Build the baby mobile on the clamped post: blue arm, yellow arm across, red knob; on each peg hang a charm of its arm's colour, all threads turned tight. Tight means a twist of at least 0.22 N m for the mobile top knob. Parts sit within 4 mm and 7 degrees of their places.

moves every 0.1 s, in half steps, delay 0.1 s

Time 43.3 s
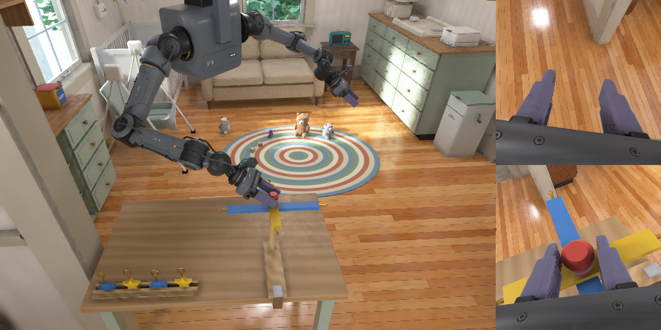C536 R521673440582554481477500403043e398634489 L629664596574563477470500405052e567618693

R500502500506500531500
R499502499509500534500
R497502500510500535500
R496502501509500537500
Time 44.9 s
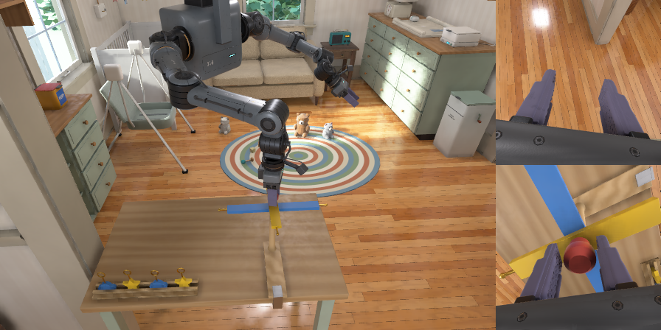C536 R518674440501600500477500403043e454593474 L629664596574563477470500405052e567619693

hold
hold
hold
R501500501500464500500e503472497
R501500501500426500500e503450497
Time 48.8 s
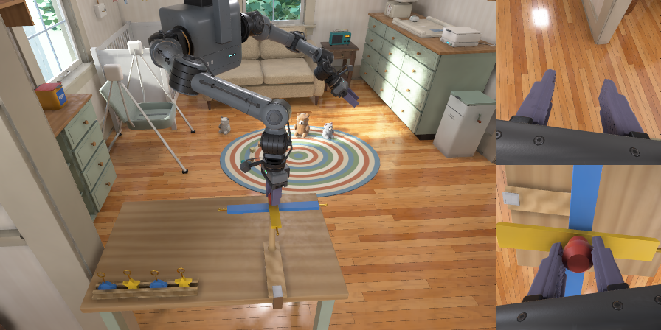C536 R518674440500600500468500595033e457583475 L629664596574563477470500405052e567618693

R501498501500602500500e500498503
R501498501499602499500e496500499
R501498501499602499500e499498499 Le500502500
R503498500500604500500
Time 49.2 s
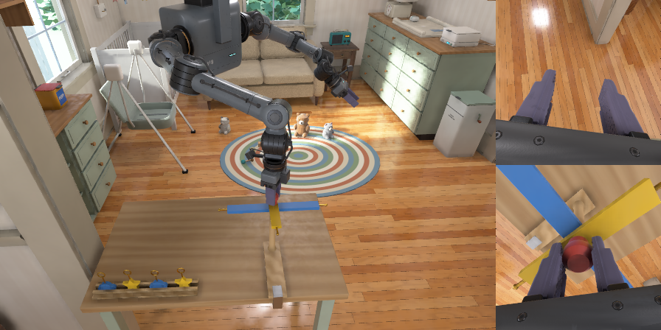C536 R518674440499600500544500590033e457583475 L629665596574563477470500405052e567617693

R501498501500604500500e499502499
R501498501499598501510
R500498500499574501500
R500498500500546500500
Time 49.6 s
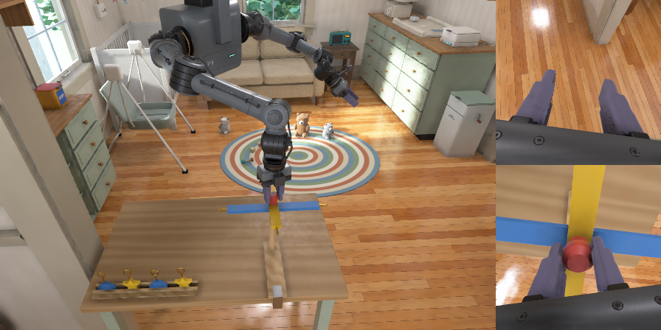C536 R518674440499600500597501524033e457583475 L629664596574563477470500405052e567619693

R500498500500522500500
R500502500500508500500
hold
hold
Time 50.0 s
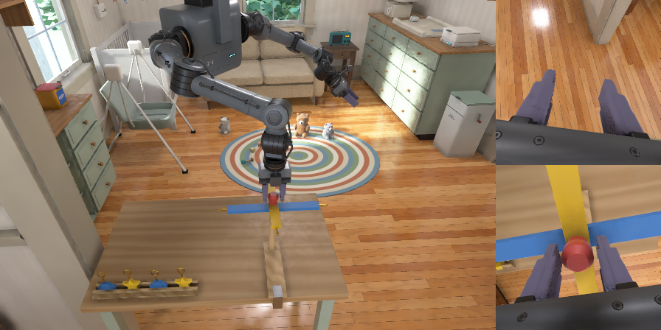C536 R518674440500600500600500502043e457584475 L629664596574563477470500405052e567619693

hold
hold
R500500500500456500500
R500500500500410500500e503478500
R500500500500396500500
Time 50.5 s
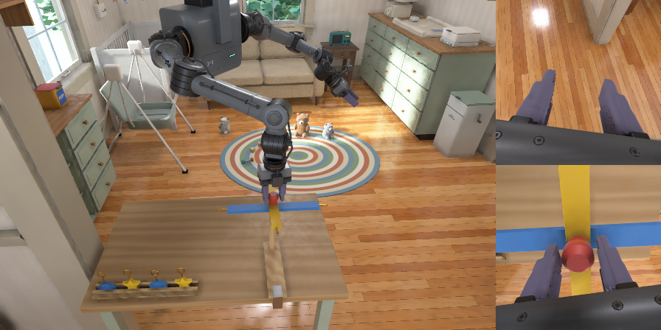C536 R518674440499600500597500525043e457584475 L629664596574563477470500405052e567619693

R500498500500396500500
R500500500500396500500
R500500500500396500500
R500500500501396501500
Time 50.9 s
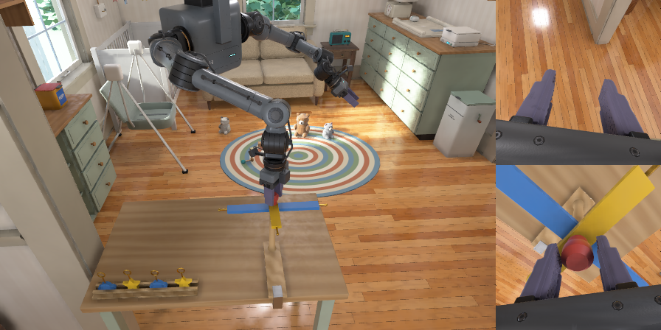C536 R518674440500600500549500587043e458579475 L629664596574563477470500405052e567619693

R500498500501396501500
R500500500500398500500e501492501
R500500500500396500500
R499500499500396500500e500500500
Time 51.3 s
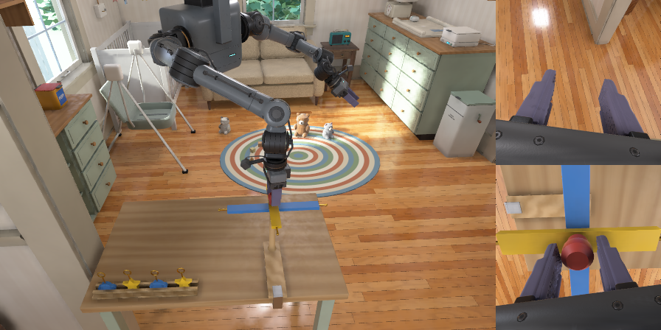C536 R518674441499600500472500596043e459577476 L629664596574563477470500405052e567618693

R500500500501396499500e494504497
R497502500501398501500e500502500
R500500500500396500500e501500501
R503498500500396500500e500500500
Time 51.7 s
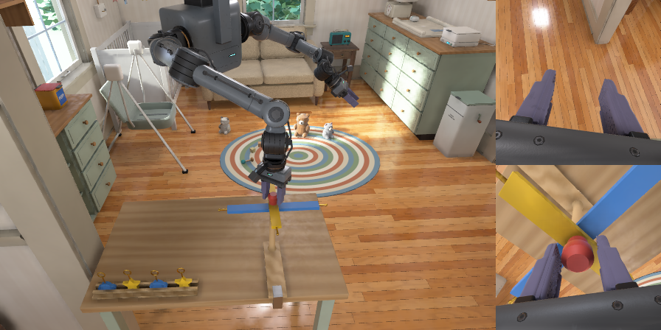C536 R518674440499600500412499547043e459577476 L629665597574563477470500405052e567619693

R500500500500396500500
R500500500500396500500e500500500
R500500500501396501500e497504497
R500502500501396501500
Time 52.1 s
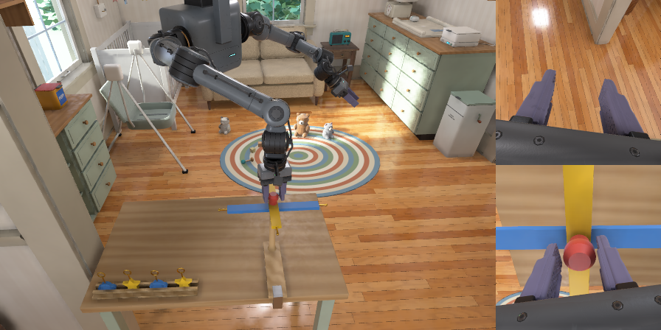C536 R518674440499600500405499470043e459576476 L629664596574563477470500405052e567619693

R500500500500396500500e500500500
R500498500501396499500e493504496
R497500500503396500500e499504499
R500500500500396500500
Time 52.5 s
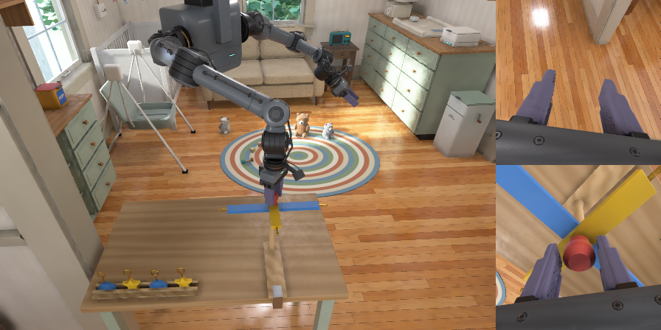C536 R518674440499600500455500411043e458576475 L629664596574563477470500405052e567618693

R503500500500396500500e499498499
R500500500500396500500e500506500
R497502500501396501500
R500500500500396500500e501498501
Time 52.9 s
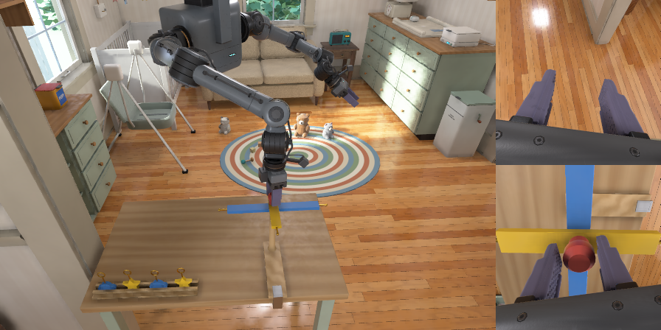C536 R518674440499600500532500405043e459576475 L629664596574563477470500405052e567618693

R503500500501400499481
R499500499501426501500
R500498500500454500500
R501500501500478500500
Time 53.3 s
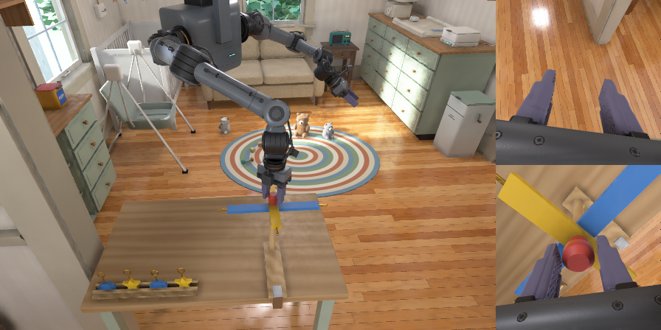C536 R518674440499600500582501443043e459575476 L629664596574563477470500405052e567618693

R500500500500492500500
hold
hold
hold
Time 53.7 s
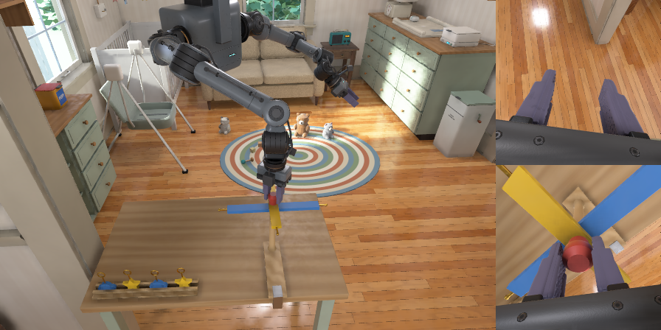C536 R518674441499600500586501449033e459574476 L629664597574563477470500405052e567618693

hold
R500500500500544500500
R500500500500588500500
R500500500500602500500
R500500500499602499500
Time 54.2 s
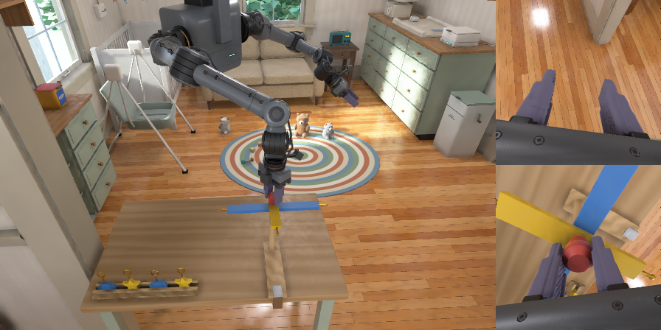C536 R518674440499600500557501418033e459576476 L629664596574563477470500405052e567618693

R500500500499600499500
R500500500500600500500
R500500500500602500500
R499500501499602501500e499508499
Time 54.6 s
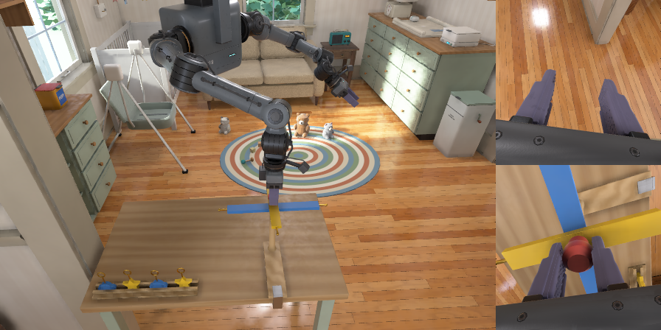C536 R518674440499600500483500401033e458581475 L629664596574563477470500405052e567618693

R499500501499602501500
R499500501499602501500e501500499
R500500503499602501500e503492500
R500500503499602501500 Le501496501
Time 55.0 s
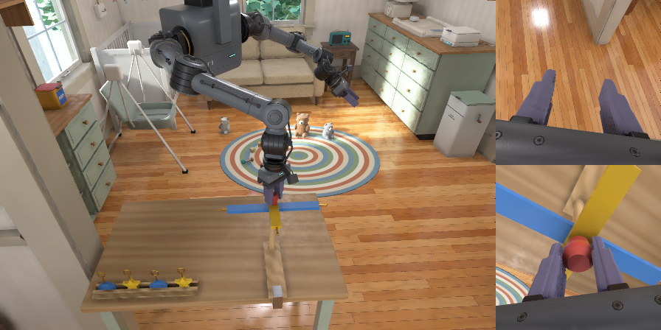C536 R518674440500600500419500442033e457583475 L629664596574563477470500405052e567619693

R500500503499602501500e503498500
R500500503499600501500
R500500503499600501500e503498500
R500498503500602500500
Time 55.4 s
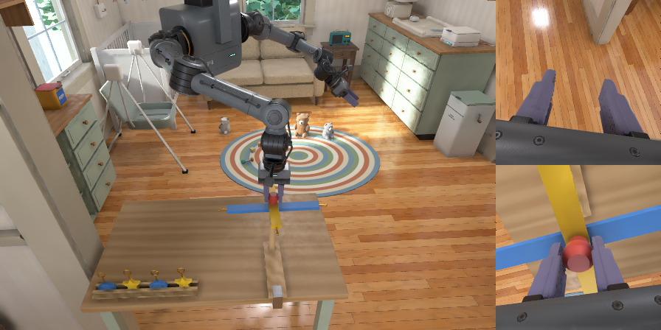C536 R518674440500600500401500516033e457583475 L629664596574563477470500405052e567618693

R501498501500602500500e501498501
R501498501500602500500e503492503
R503498503500602500500
R503498503500602500500e501498501
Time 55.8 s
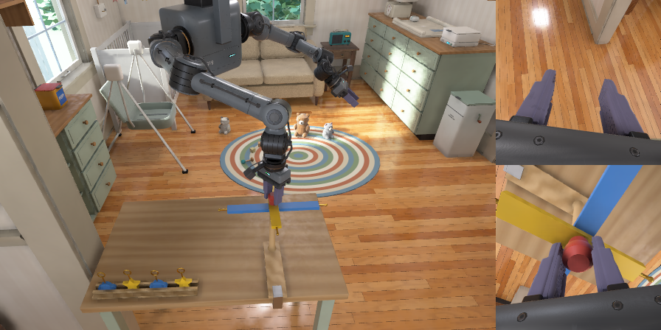C536 R518674440499600500441500581033e457582475 L629664596574563477470500405052e567618693

R501498501500602500500
R501498501500602500500e500498500
R501498501499602499500e500494500
R503498500497602500500 Le500500500
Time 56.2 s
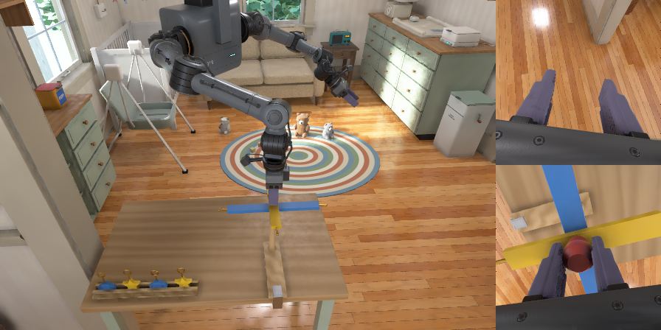C536 R518674440499600500505500600033e457583475 L629665597574563477470500405052e567618693

R503498500500602500500e501496501
R503498500499602499500
R503498500499602499500e497496500
R503498500500598500510 Le500500500
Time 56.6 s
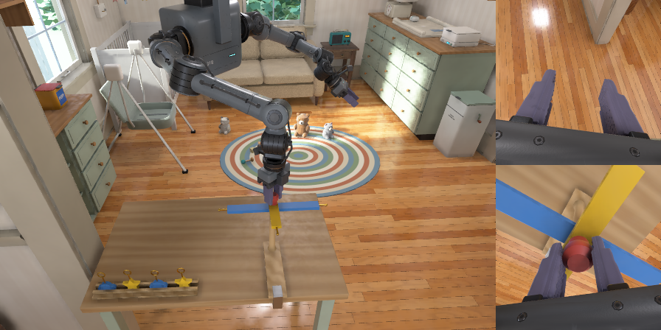C536 R518674440499600500580501560033e457583475 L629664596574563477470500405052e567618693

R501498499500574500500e500506500
R501498499499546499500
R501498499500522500500
R500500500500508500500
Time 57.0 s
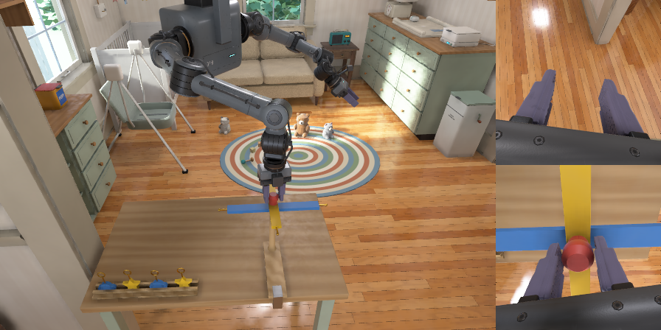C536 R518674440500600500599500516043e457584475 L629664597574563477470500405052e567619693

hold
hold
R500500500
hold
hold
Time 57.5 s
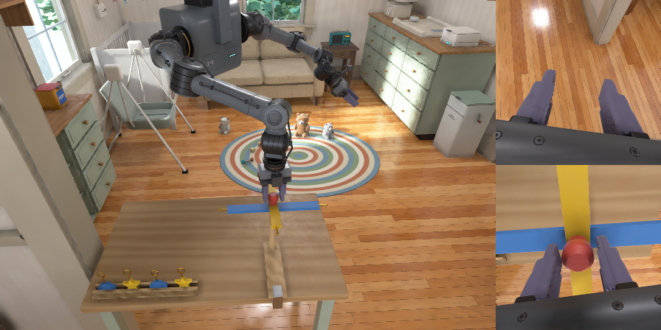C536 R518674440500600500599501514043e457584474 L629664596574563477470500405052e567619693

R500500500500456500500
R500500500500412500500
R500500500500398500500e503478503
R500498500500398500500
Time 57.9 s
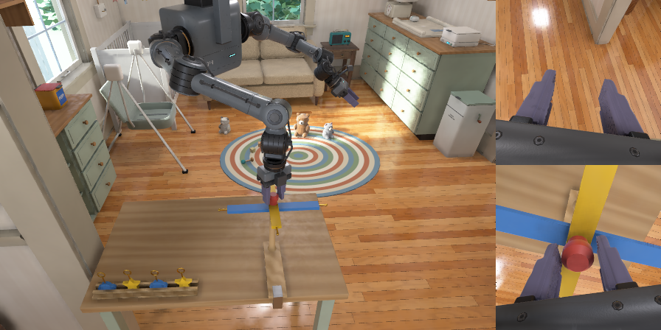C536 R518674440500600500584501554043e457583474 L629664596574563477470500405052e567619693

R500498500501398501500
R500500500501400501500
R500500500500400500500
R500500500500398500500
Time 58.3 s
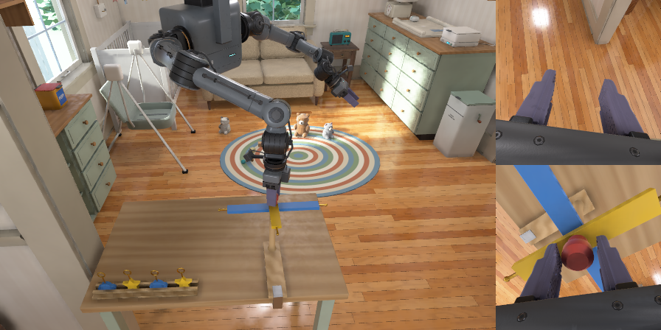C536 R518674440499600500531500595043e458578475 L629664596574563477470500405052e567618693

R500500500500398500500e501494501
R500500500500398500500
R497500500501398501500e500500500
R500500500501398501500
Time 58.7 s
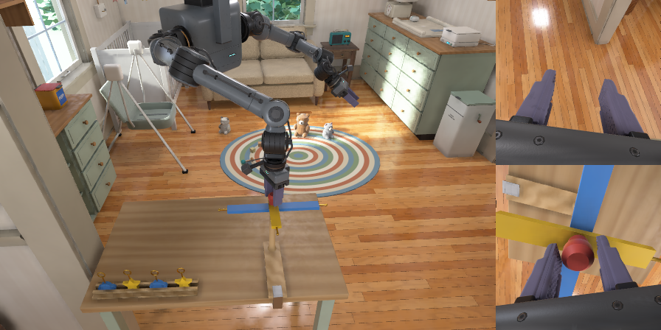C536 R518674440499600500447500585043e459576476 L629664597574563477470500405052e567618693

R500500500501398499500e496502499
R501498501501398499500e494502497
R499500499500398500500e499504499
R503500500500398500500
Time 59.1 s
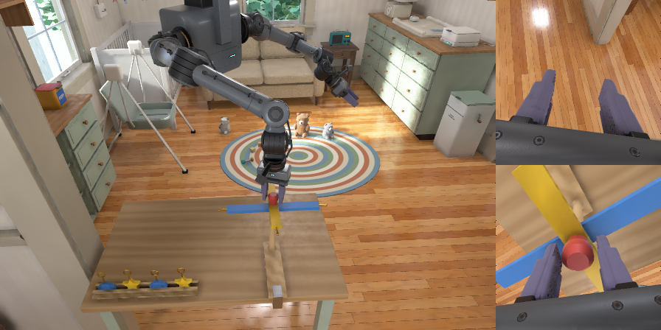C536 R518674440499600500403499523043e458576475 L629664596574563477470500405052e567619693

R500502500500398500500e500500500
R500500500500398500500e500504500
R499500499500398500500e500502500
R500500500500398500500e501498501
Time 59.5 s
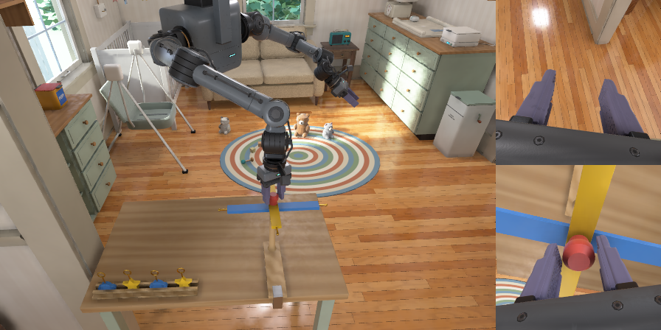C536 R518674440499600500415499448043e459576476 L629664596574563477470500405052e567619693

R500500500501398501500e499500499
R500500500501398501500
R500500500500398500500e500500500
R500500500501398499500e493504496
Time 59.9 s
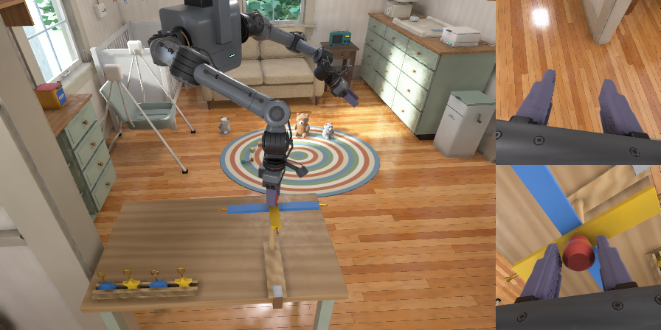C536 R518674440499600500467500406043e459576476 L629664596574563477470500405052e567619693

R500500500503398500500e497502497
R500500500500398500500e500502500
R501500501500398500500
R499500501500402500481e501496501
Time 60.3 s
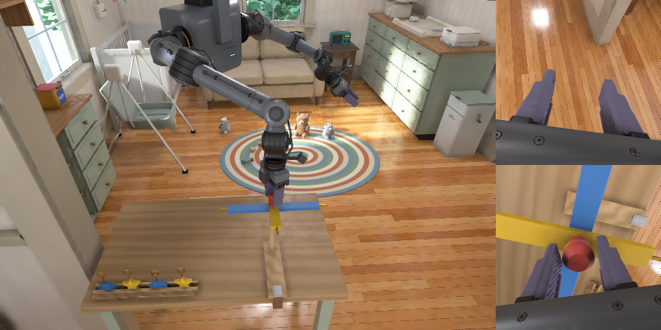C536 R518674440500600500552500414043e459576475 L629664596574563477470500405052e567618693

R500498500500426500500
R499500499500454500500
R500500500500476500500
R500500500
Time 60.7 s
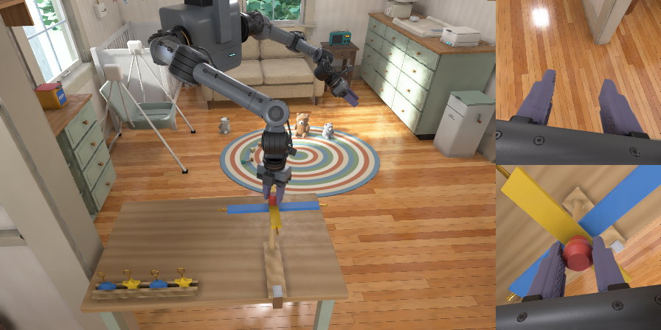C536 R518674440500600500586500449033e459575476 L629664596574563477470500405052e567618693

hold
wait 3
R500500500500544500500
R500500500500588500500
R500500500500602500500
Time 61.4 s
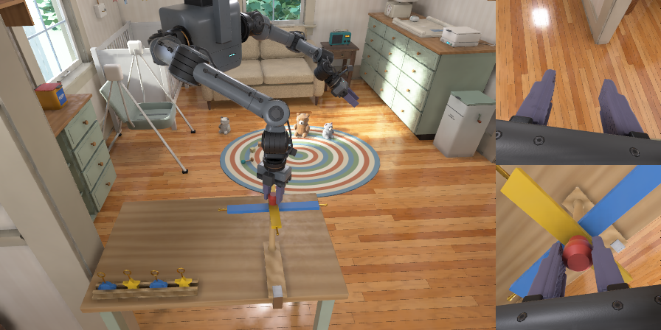C536 R518674440499600500579500439033e459576476 L629664596574563477470500405052e567618693

R500500500500602500500
R500500500500602500500
R500500500500602500500
R500500500499602499500
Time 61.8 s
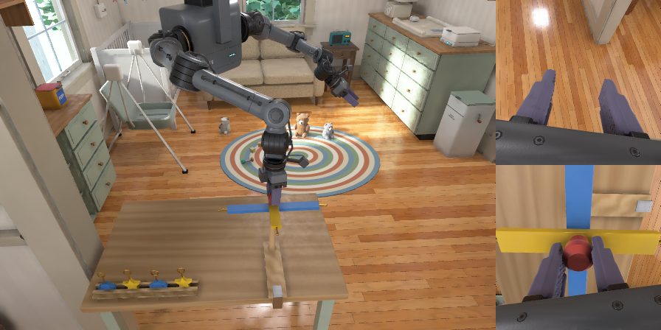C536 R518674440499600500513500401033e458580475 L629664596574563477470500405052e567618693

R500500500497602500500e496506499
R499500501499602501500e501496499
R499500501499602501500e501498499
R500500503499602501500e503496503
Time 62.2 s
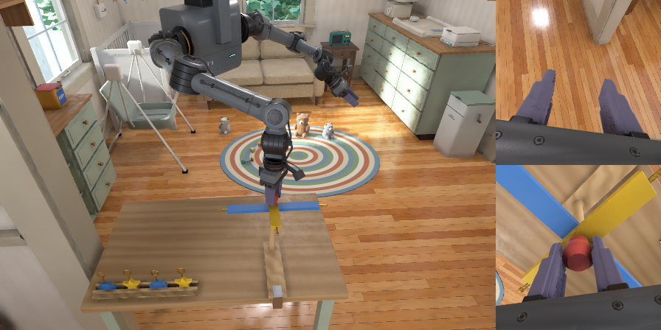C536 R518674440500600500440500420033e457582475 L629664596574563477470500405052e567619693

R500500503499602501500
R500500503499602501500e501502501
R500500503499602501500e503498500
R500500503500602500500e499496501
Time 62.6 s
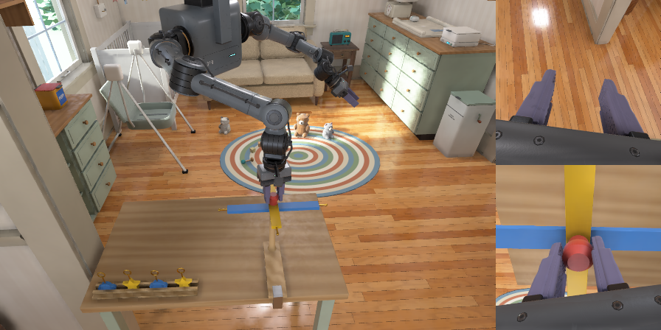C536 R518674440500600500401500486033e457583474 L629664596574563477470500405052e567618693

R501500501500602500500e503496500
R501500501500602500500
R501500501500602500500e501498501
R501500501500602500500
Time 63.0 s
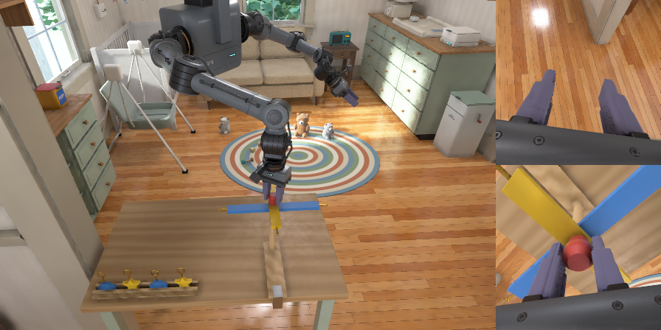C536 R518674440500600500420500560033e457583475 L629664596574563477470500405052e567618693

R501500501500602500500e500500503
R501500501500604500500e501492501
R501500501499604501500
R501500501499602501500e503502503
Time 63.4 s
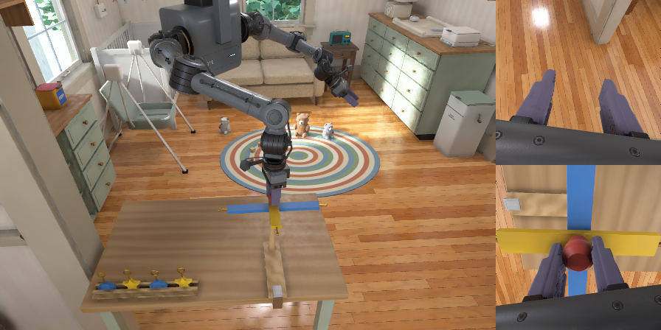C536 R518674440500600500476500597033e457582475 L629665596574563477470500405052e567619693

R501500501499602499500e496498499
R503498500499602499500e499498499 Le500498500
R503498500500602500500e503494503
R503498500499602501500
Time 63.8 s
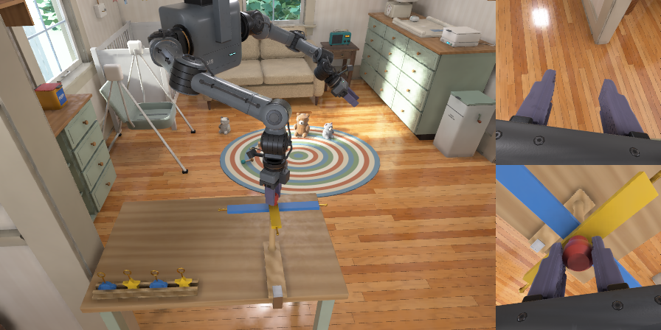C536 R518674440499600500560500580033e457582475 L629664596574563477470500405052e567618693

R503498500499600501510
R501498499499576499500
R500498500499546499500e499500499
R500498500499522501500 Le499500501
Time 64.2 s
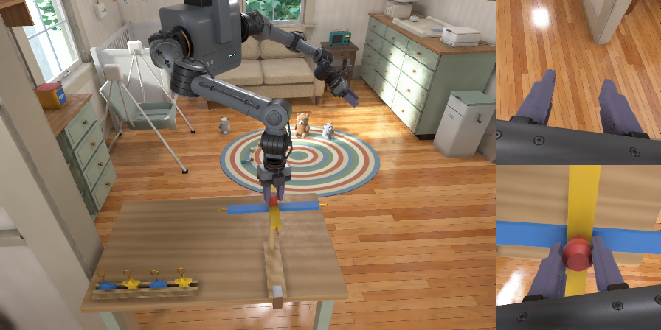C536 R518674440499600500596501528033e457584474 L629664597574563477470500405052e567618693

Re500498503
hold
R501496499
hold
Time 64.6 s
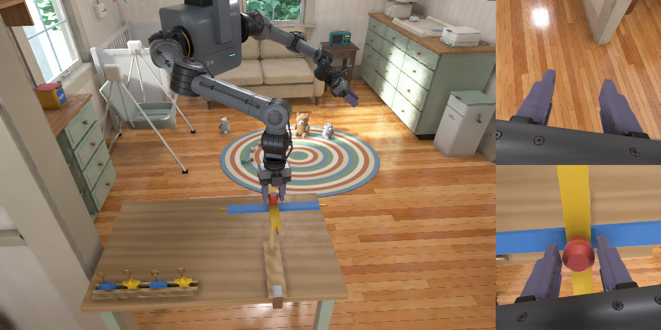C536 R518674441499600500599501513043e457584475 L629664597574563477470500405052e567619693

hold
hold
hold
hold
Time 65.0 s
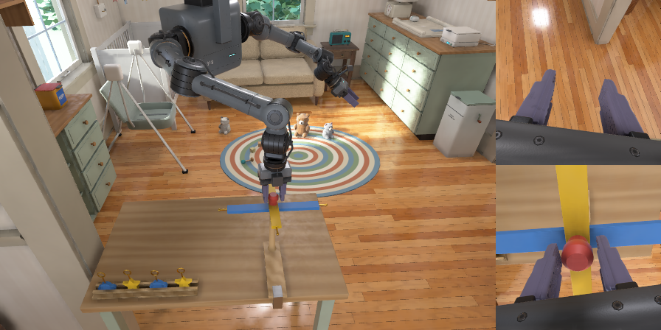C536 R518674440499600500599501513043e457584475 L629664596574563477470500405052e567619693

R500500500501458499500
R500500500501414499500
R499500499500398500500
R500500500500398500500
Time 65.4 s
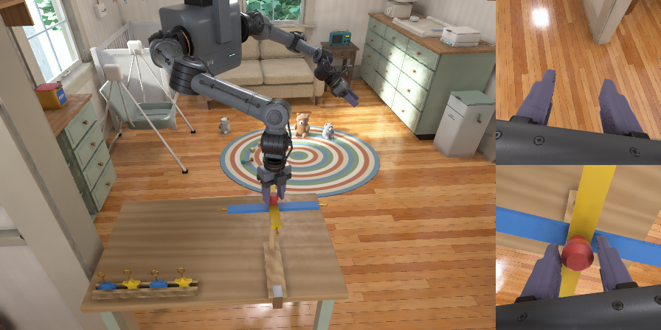C536 R518674440500600500585500553043e457583475 L629664596574563477470500405052e567619693

R501500501500398500500e507476507
R500500500501398501500
R499498499500398500500
R500498500500398500500
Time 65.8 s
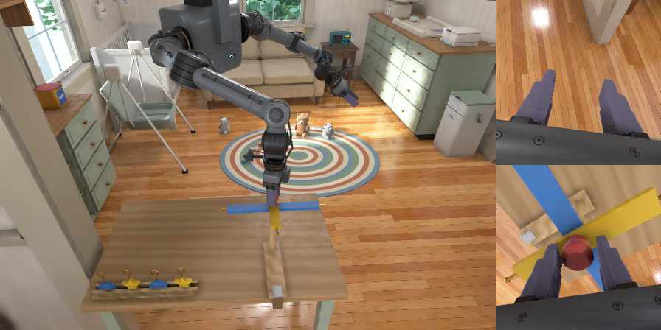C536 R518674440499600500523500597043e458578475 L629664597574563477470500405052e567619693

R499500501500398500500e501494501
R501500501500398500500
R499502499500400500500e501504501
R500500500500398500500
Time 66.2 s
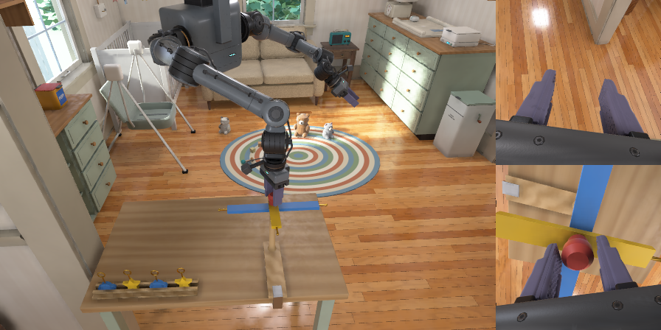C536 R518674441499600500448500585043e459576476 L629664596574563477470500405052e567618693

R500500500501398501500e499500499
R503498500501398501500e501506499
R500500500500398500500
R499500499500398500500e500498500
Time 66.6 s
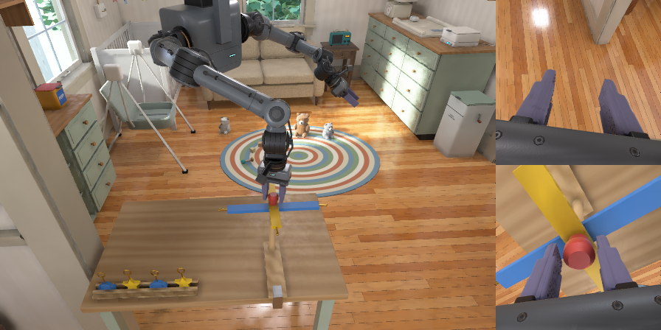C536 R518674441499600500403499524043e459577476 L629664596574563477470500405052e567619693

R499500499501398501500e497502497
R500502500503398500500e497504497
R500500500500398500500
R500500500500398500500e500498500
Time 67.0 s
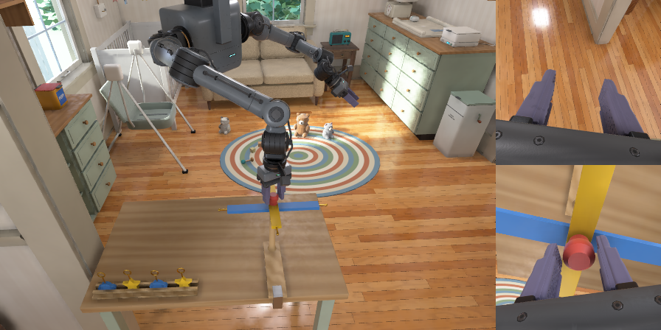C536 R518674440499600500414500448043e459577476 L629664597574563477470500405052e567619693

R501500501500398500500e500506500
R500500500500398500500
R500500500500398500500e501498501
R500500500503398500500e497508497
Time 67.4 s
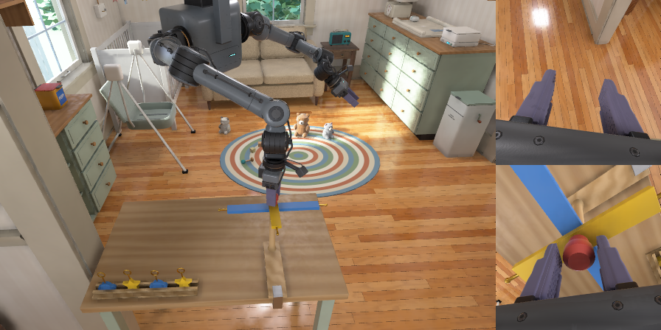C536 R518674440499600499476499403043e459576476 L629664596574563477470500405052e567619693

R499500499503398500500
R500500500500398500500e500500500
R501500501500398500500
R499500501500404500481
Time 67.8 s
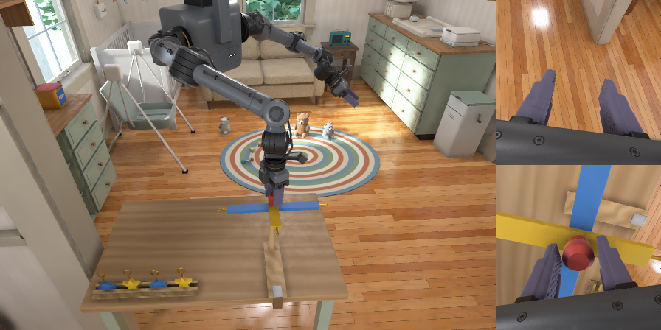C536 R518674440500600500551500414043e459576476 L629664596574563477470500405052e567619693

R500498500500426500500
R501500499500452500500
R500500500500476500500
hold
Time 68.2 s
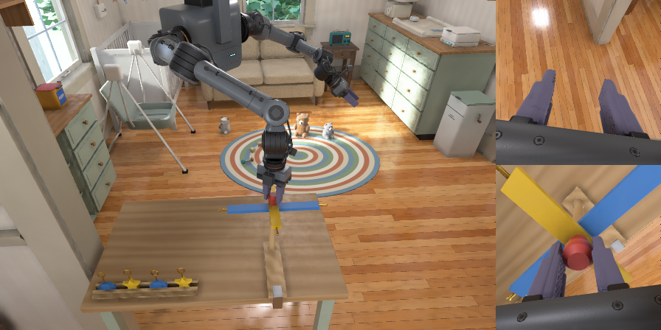C536 R518674440499600500586500449033e459573476 L629664596574563477470500405052e567619693

hold
hold
hold
R500500500500544500500
R500500500500588500500
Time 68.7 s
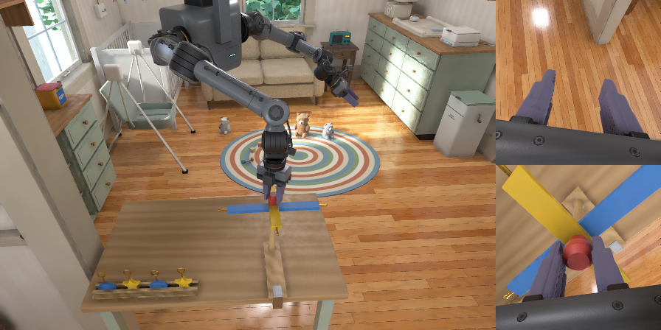C536 R518674440499600500586500450033e459573476 L629664596574563477470500405052e567619693

R500500500500602500500
R500500500500600500500
R500500500500600500500
R500500500500602500500
